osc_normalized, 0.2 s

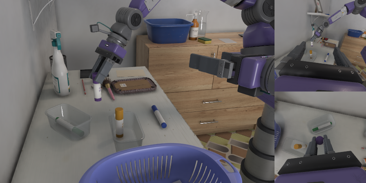R 673 -71 164, 54 28 -79, 45 -89 -1, 24. L 440 233 306, 40 -91 -7, -91 -40 -12, 94. Camera 701 691 463, -19 -89 -42, -98 21 1

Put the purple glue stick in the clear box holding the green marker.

[0.261, 0.085, -0.007, 0.000, -0.004, -0.026, 1.00, 0.000, 0.000, 0.000, 0.000, 0.000, 0.000, -1.00]
